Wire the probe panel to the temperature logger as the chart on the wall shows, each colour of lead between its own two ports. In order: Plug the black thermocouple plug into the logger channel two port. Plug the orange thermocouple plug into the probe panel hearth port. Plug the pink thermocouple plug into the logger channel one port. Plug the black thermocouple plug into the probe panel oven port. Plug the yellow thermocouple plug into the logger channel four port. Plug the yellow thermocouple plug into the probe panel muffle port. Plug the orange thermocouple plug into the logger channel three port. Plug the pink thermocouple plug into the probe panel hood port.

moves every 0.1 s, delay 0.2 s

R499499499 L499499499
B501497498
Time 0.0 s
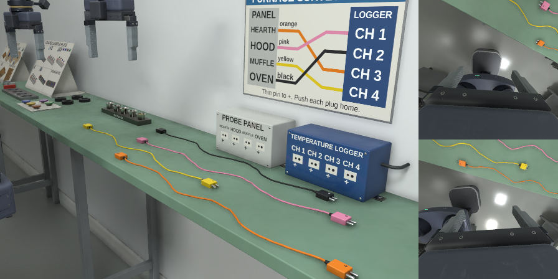C516 R445519493500600500586500449110e381469448 L365526562500600500586500449110e289468542

B502489494
B504478488
L501500498 B506467482
B508458476
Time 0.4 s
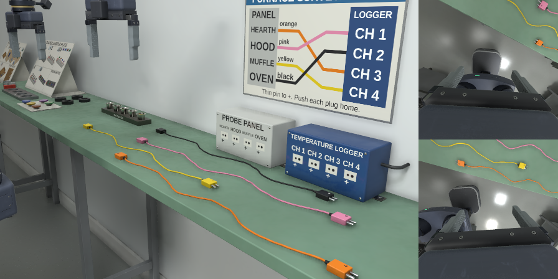C516 R447518491500600500586500448110e383469447 L368526561500600500586500448110e292468542

B510450471
B511442466
R500500499 B511436464
B512433462
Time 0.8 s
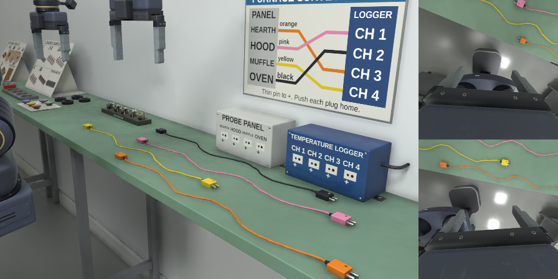C516 R465518474500600500582500442110e396469436 L392526550500600500581500442110e311468538

B512430460
B512432461
B512433462
B511439465
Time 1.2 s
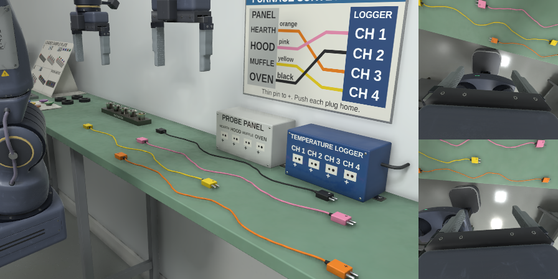C516 R493519444500600500574500432110e421469412 L430526528500600500574500432110e351468524

B510444468
B509451472
B507461477
B506471483
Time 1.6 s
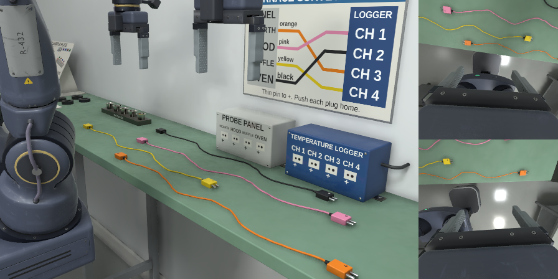C516 R511519418500600500567500426110e436469394 L456526508500600500567500426110e377468512

B504482490
hold
hold
hold
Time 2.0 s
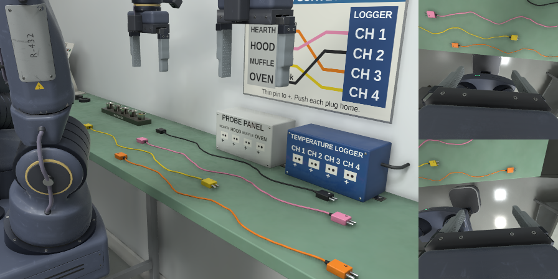C516 R517519409500600500565500424110e441469388 L465526501500600500564500423110e386468508

hold
hold
hold
hold
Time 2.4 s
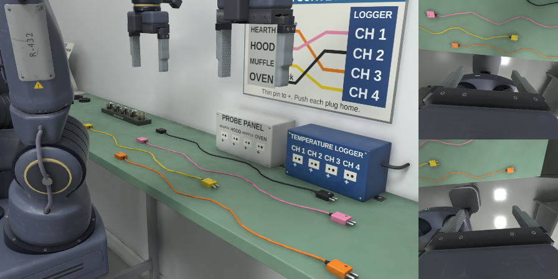C516 R517519409500600500565500424110e442469388 L465526501500600500564500423110e386468507

R499500501500501500466
R502504505501504499500
R506509511501507498500
R510515519502512497500
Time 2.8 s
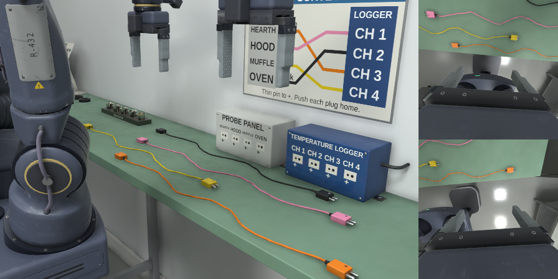C516 R517519409500600500564500423110e442469388 L465526501500600500564500423110e387468507

R513520524502516496500
R515522526502517496500
R516523527502518495500
R516523527503518495500
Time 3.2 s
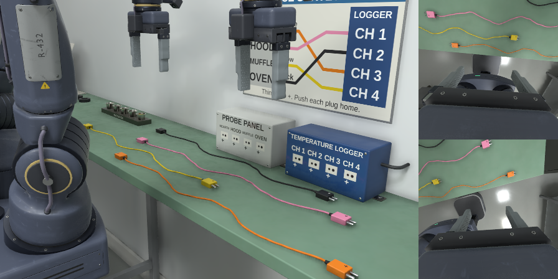C516 R523527419505600502546500411076e447469389 L465526501500600500564500423110e387468507

R516523526502518494500
R516523526502518495500
R517523527501519495500
R516522526501518495500
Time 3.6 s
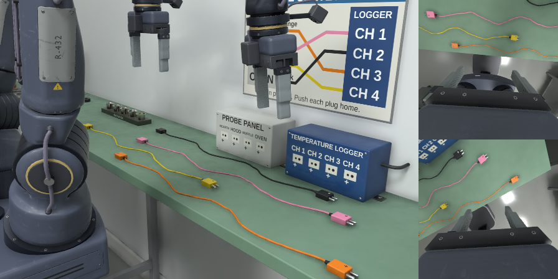C516 R529536429512599503524500403076e453470390 L465526501500600500564500423110e386468507

R516522526501518494500
R516523526500519494500
R516522525500518494500
R516522525500518494500
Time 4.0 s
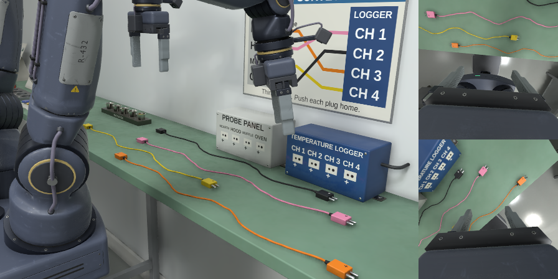C516 R537546440519598500497500400076e463472393 L465526501500600500564500423110e386468507

R516522525499519495500
R516523525499519495500
R516523525498518495500
R515522524498518495500
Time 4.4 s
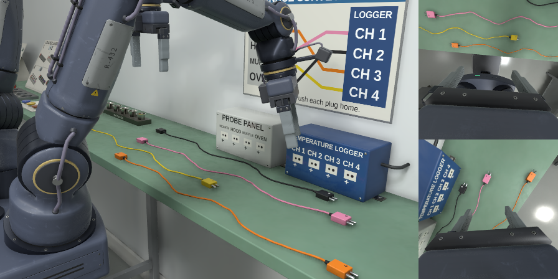C516 R545557452525596491467500405076e478477403 L465526501500600500564500423110e386468507

R515523525498519495500
R515522524498518495500
R516523524497518495500
R515522523497518496500
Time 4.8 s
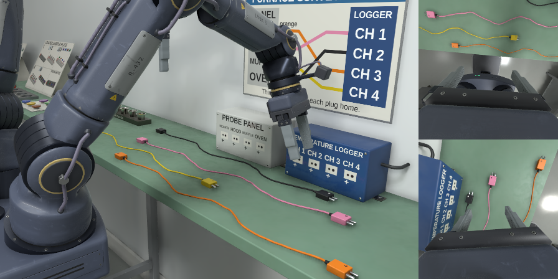C516 R552567462527594481444500417076e488483417 L465526501500600500564500423110e386468507

R513521523497517496500
R510516518498513497500
R507511512498509497500e511518519
R503505506e507511509
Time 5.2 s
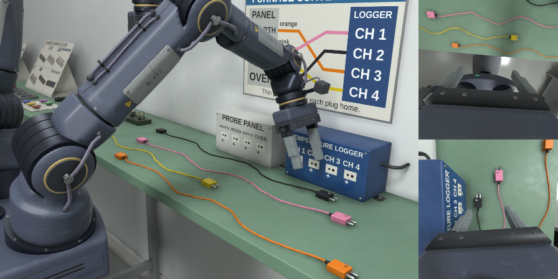C516 R557575470526592471427499431076e494491429 L465526501500600500564500423110e386468507

R500501502500501499500
hold
hold
hold
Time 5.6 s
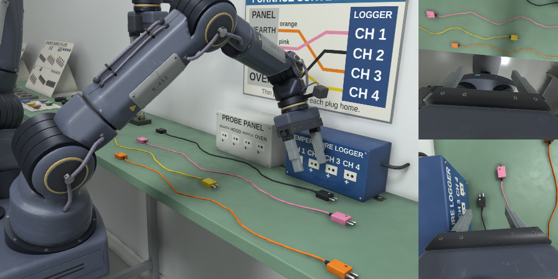C516 R559578473526591469423500436076e497495434 L464526501500600500564500423110e386468507

hold
hold
R498498499
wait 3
R501507497500501500500
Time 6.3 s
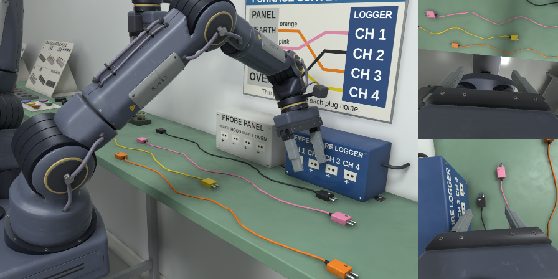C516 R559577472526591469423500436076e497495434 L464526501500600500564500423110e386468507

R504516495
R506524492500501501500
R507527491500501500500
R506523493501501500500
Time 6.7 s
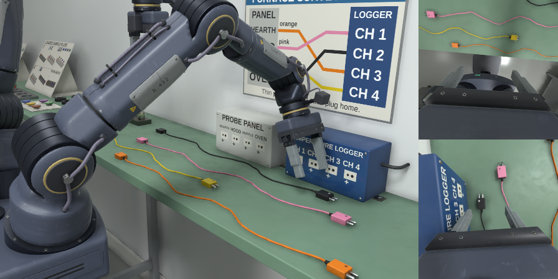C516 R560582471526591468423500436076e498496434 L464526501500600500564500423110e386468507

R504518494
R503513495
R501511496
R500506497
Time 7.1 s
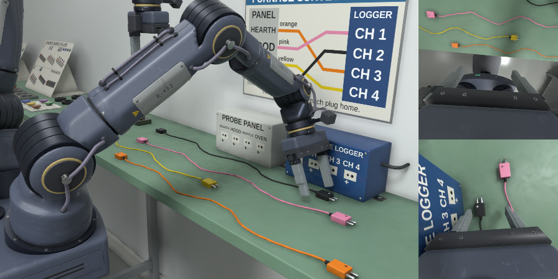C516 R563592468525592469422500437076e502501435 L465526501500600500564500423110e386468507

hold
hold
R499498500500500500460
R499498500500500500460
R499499500500500500460
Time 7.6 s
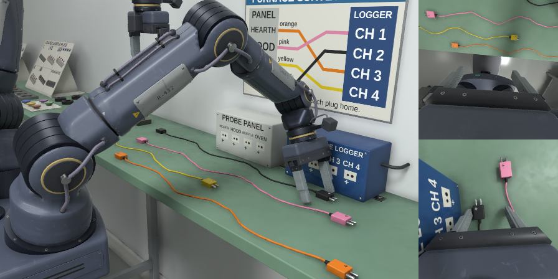C516 R563594467525592469422500437076e502502435 L464526501500600500564500423110e386468507

R499499500500500500460
R499499500500500500460
R499499500500500499461
hold
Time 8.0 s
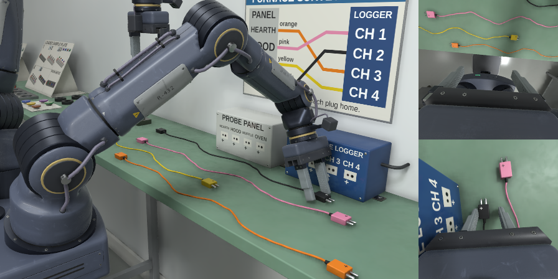C516 R563594467525592469422500437039e502502435 L465526501500600500564500423110e386468507

hold
hold
hold
hold
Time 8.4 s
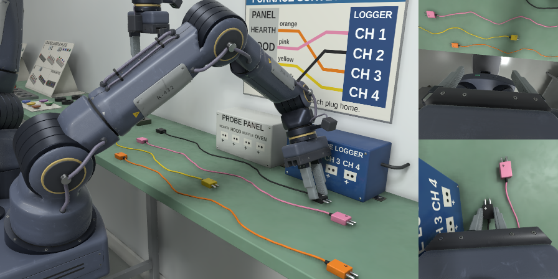C516 R563594467525591469422500437024e502502435 L465526501500600500564500423110e386468507

hold
R498490500500497500500
R497482501500494500500
R496480502500488500500
R494483503499483500500
R493484504500481500500
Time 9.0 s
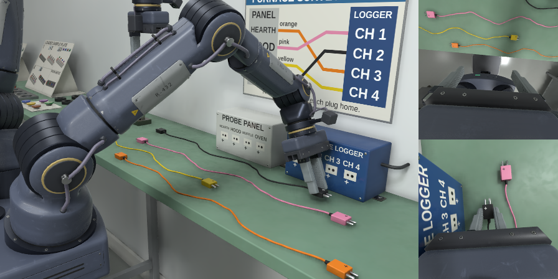C516 R563589468528592471428500431024e500498433 L464526501500600500564500423110e386468507

R493484504500480500500
R493485503500480501500
R492486504500481501500e495490483
R491487504500481500500
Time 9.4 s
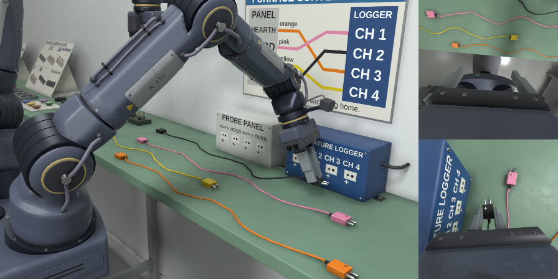C516 R560583469535592480451500413024e496492427 L464526501500600500564500423110e386468507

R490488504500480500500
R489490505500480500500
R488491506500480500500
R487493506500480500500
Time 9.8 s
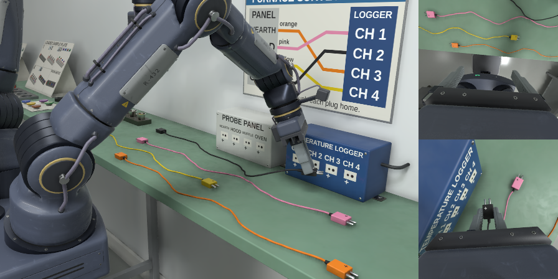C516 R557578471539592489473500404024e494489422 L464526501500600500564500423110e386468507

R487495506500480500500
R490498506500481500500
R493500508500481501500
R496502508500481501500
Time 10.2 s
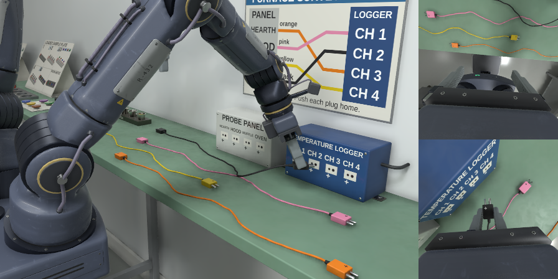C516 R552576473540591500502499400024e491485416 L464526501500600500564500423110e386468507

R499503508501483500500
R501503507501484500500
R502504508500484500500
R504505508500484500500
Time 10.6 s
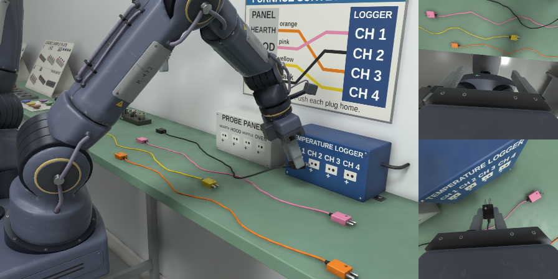C516 R552577477538592512531500405024e492486412 L465526501500600500564500423110e386468507

R505505508500484500500
R505505508500484500500
R506505508500484499500e513514494
R505504507500487499500
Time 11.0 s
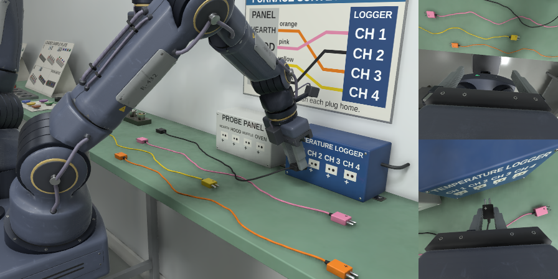C516 R554580480534592519549500413024e495489411 L465526501500600500564500423110e386468507

R504503505501491500500
R501501503501495500500
R499500501500498500500
hold
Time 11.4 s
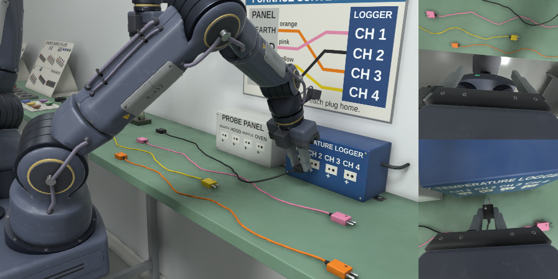C516 R556582483531592526563500423024e499494408 L465526501500600500564500423110e386468507

hold
hold
hold
R504499503
R508499507
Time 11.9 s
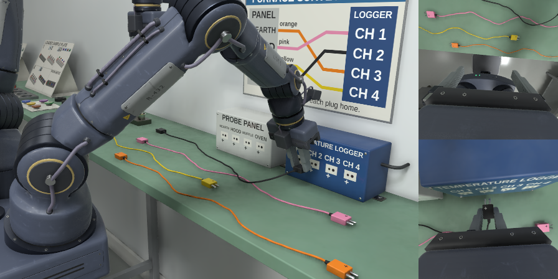C516 R556582483531592526564500423024e499494409 L465526501500600500564500423110e386468507

R509499508
R507498507
R507499507
R507499507501500499500
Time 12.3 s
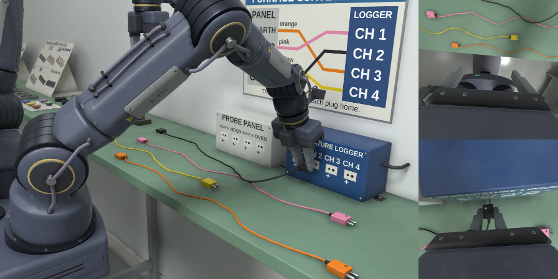C516 R559582485531592525564500423024e501496411 L465526501500600500564500423110e386468507

R509500508502500498500
R508500507502500497500
R508500507
R504500504
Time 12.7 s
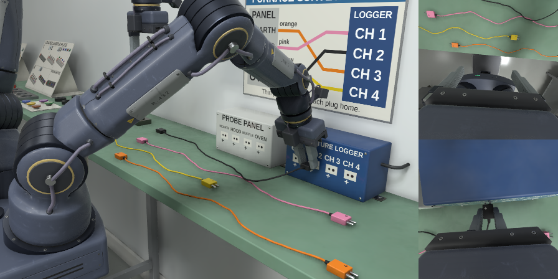C516 R561582487531591526564500423024e503497412 L464526501500600500564500423110e386468507

R501500502501500499500
R499499499500500500500
R498499499
hold
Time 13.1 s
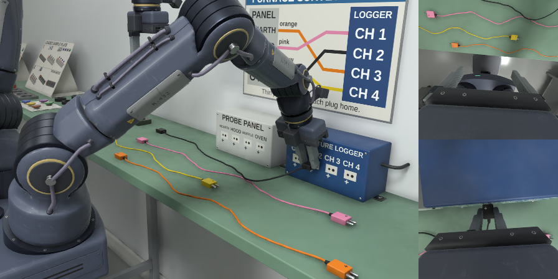C516 R562582488531591526564500423024e503498413 L464526501500600500564500423110e387468507

R498499500500500500500
hold
R498499500500500500514
hold
hold
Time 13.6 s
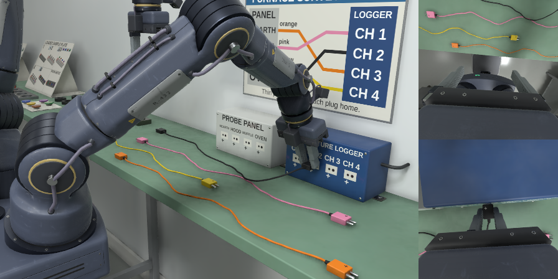C516 R562582488531591526564500423024e503497413 L465526501500600500564500424110e386468507

hold
R499497499 L498500500500499500460
R496489497500502500500 L497504503501496499460
R493480494500505500500 L495509506501493498460
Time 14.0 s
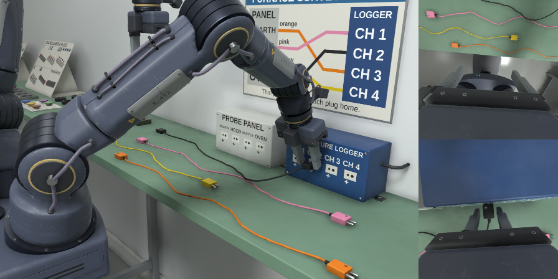C516 R562582488531591526564500423038e502497413 L465526501500600500564500423110e386468507

R491476493500511500500 L492514509502488497500
R492477492500517500500 L491518511503484497460
R494480491499519500500 L490519513504483497460
R495483490499520500504 L490520514504482497472
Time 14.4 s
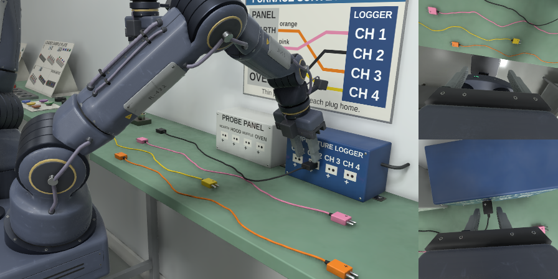C516 R560575486533591524558500418038e499493412 L463529503502600502572500430084e384468508

R496488488500520500500e492492504 L490520514504481497500
R498492486500521500500e494495503 L490521513504481497500
R500496484500520500500 L490521513505482498500
R501498483500520500500 L489520514505482498500
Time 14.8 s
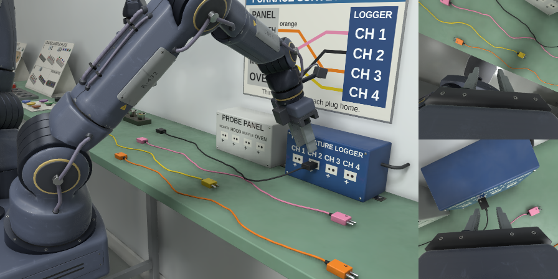C516 R558568481539591512529500404038e493487414 L459539510505599509589500455042e379467508

R501501481499520500500 L489520514505482499500
R502503480499520500500 L489520513505482499500
R503506479500520500500 L489521513505482499500
R503507478500520499500 L489520513505481499500
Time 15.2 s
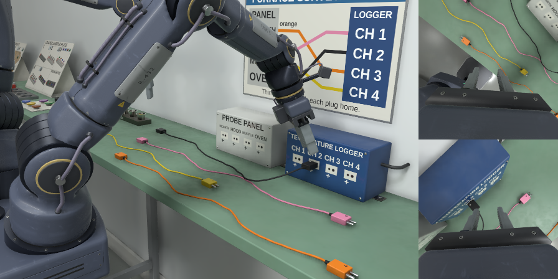C516 R559568475540592501504500400042e491486415 L456547515504599516597500476042e378467508

R502507478500519499500 L489519513505482500500
R503506479500520500500 L488520514505482500500
R503506479500520500500 L488521513505482500500
R503507478500520500500 L488520513505482500500
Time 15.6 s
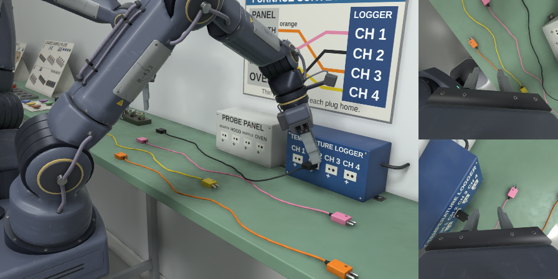C516 R560571466539591490476500403042e491486416 L452555520499597523600500502042e380467507

R502507479500520500500 L488520512505482501500
R502507478499520500500 L488520513505481502500
R502506480499519500500e507506502 L488520513505482502500
R502506480500519500500 L487520513505482502500
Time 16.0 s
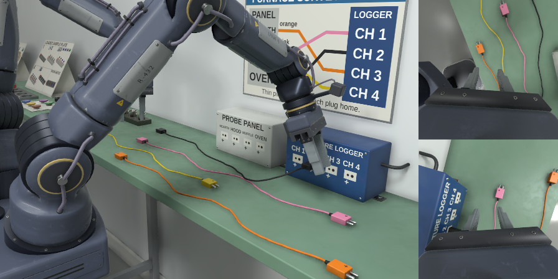C516 R562575456534592478445500416042e493487418 L446565527490595530595500532042e387468505

R501505484500515500500 L488519511504483502500
R500503488500511500500 L488519511504483502500
R499501494 L490515509503486501500
L492510506502491501500
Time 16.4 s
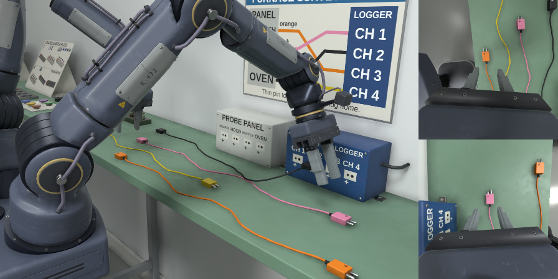C516 R563577449527591470427499432042e495489419 L442574532479592532583500555042e395470503

R499499500500500499500 L495505503501495501500
hold
hold
hold
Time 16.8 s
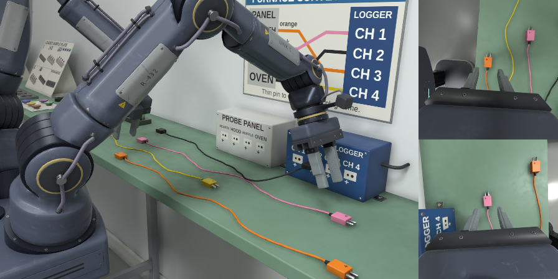C516 R563578448526591469425499434042e495489419 L440578534474591531576500565042e399471503

hold
L499499500
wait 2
R501507497 L496507502500500500497
R504515494 L494515505500500500497
R506524492 L492523508
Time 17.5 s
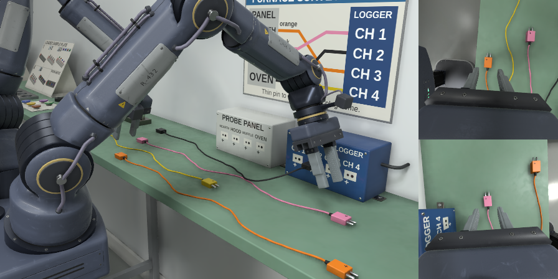C516 R563578448527591469425500434042e495489419 L440578534474591531576500565042e399471503

R507527491 L491527509
R506523491 L492524508499501499500
R505517493 L493518506
R503512496 L494513505
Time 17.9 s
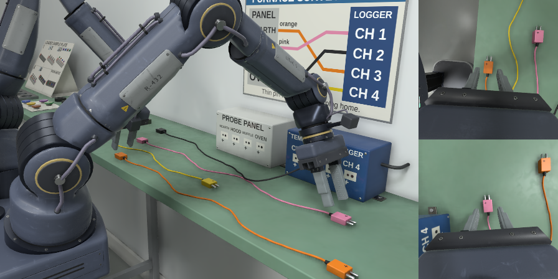C516 R566588444526591469425499434042e498493419 L437588537473591531576500565039e404473504

R502511496 L495511504
R501506497 L497507502
hold
hold
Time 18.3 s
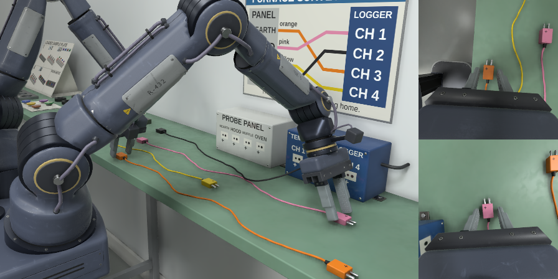C516 R568594442527591469425500434042e501496420 L435593539474592531577500564039e408475506

R499499500500500500460 L499499500500500500461
R499499500500500500460
R499499500500500500460
hold
R498499500500500500462
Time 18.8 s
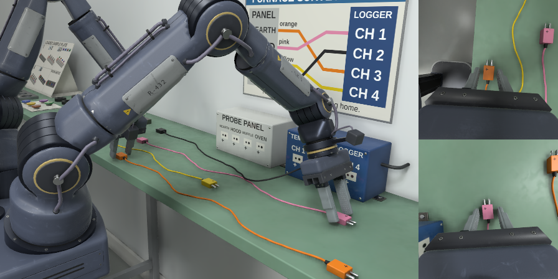C516 R568594442527591469425499434042e501496420 L435593539474592531577500564039e408475506

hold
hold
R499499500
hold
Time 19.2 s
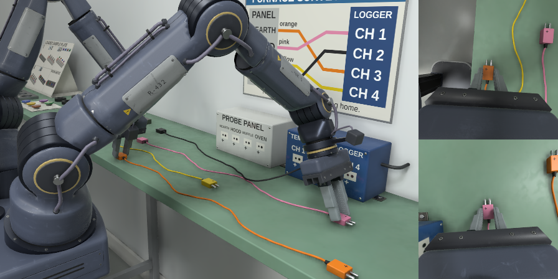C516 R568594442526591469425499434024e501496420 L435593539474592531577500564023e408475506

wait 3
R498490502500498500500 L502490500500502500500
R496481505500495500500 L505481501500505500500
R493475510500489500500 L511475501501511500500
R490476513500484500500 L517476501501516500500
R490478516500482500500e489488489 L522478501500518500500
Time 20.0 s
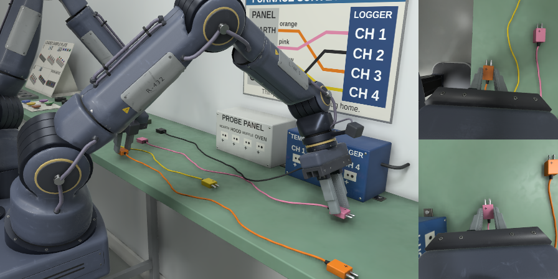C516 R567588444529591471430499428024e498493419 L437587540476591533581500558024e403473505

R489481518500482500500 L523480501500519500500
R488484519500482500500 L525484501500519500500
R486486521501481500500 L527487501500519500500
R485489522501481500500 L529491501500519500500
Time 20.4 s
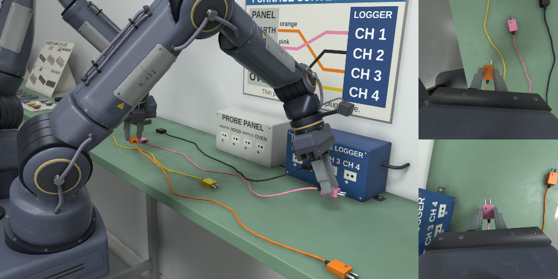C516 R563580451535591480451499413024e494488415 L447579540486591538594500534023e400472505

R484492523500481500500 L530494501500519499500
R484494523500481500500 L531496501500519499500
R483496524500481500500 L532497500500519500500
R482497525500481500500 L533498500500520500500
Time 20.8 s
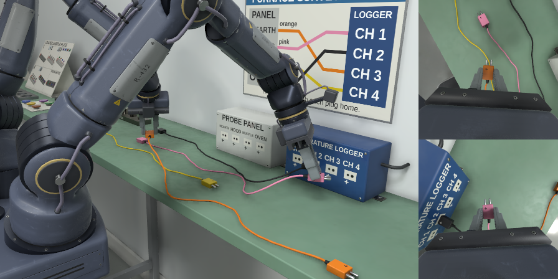C516 R557577461539591491477500403024e490485413 L460576540497591540600500507023e402473507

R482498525500482500500 L532499500500519500500
R482498525501481500500 L532498500500519499500
R482498525501481500500 L532498500500519499500
R483498525500481500500 L532498500500520499500
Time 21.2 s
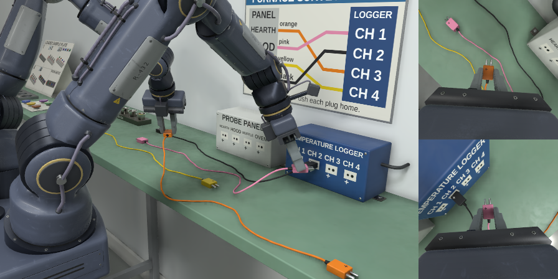C516 R551576470541591500501500400024e489484413 L473576540506591540599501483023e406475508

R484498525500481500500 L532498500500520500500
R488500523500482500500 L531500501500519500500
R492502521500482500500e509508500 L529501502500518500500
R498505519500483500500 L526504505500518499500
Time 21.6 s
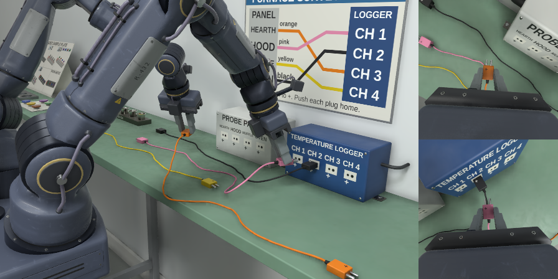C516 R544576480539591511528500404024e488483413 L486575540517591537590501456023e410478511

R502506517501484500500 L522506507500517499500
R506508515501485500500 L519508509500516499500
R509508514500486500500 L517509510500514500500
R509508511500488500500 L514508510500512500500
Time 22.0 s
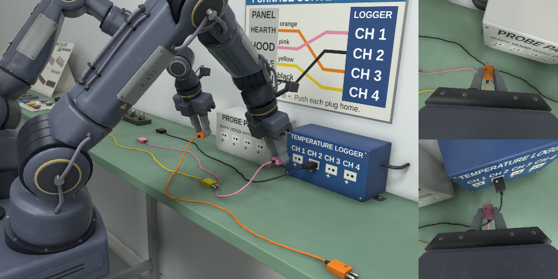C516 R545579489535591522553501415024e494488414 L498578543527591530574500433023e415484518

R507505508501491499500 L510507507500509500500
R503502504501495499500 L504503504500505499500
L501500501500502499500
L498499500
